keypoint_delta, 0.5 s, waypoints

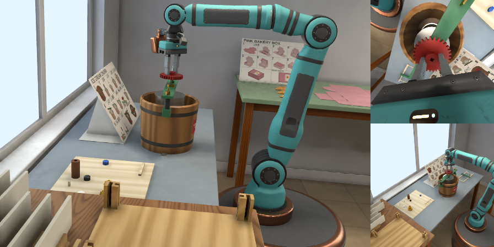R -31 328 1659, -1 100 0, -75 0 -66, 31. Base. Camera 645, 2 31 95, 100 -8 0

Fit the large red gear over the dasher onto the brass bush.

R501508500475500479523500520
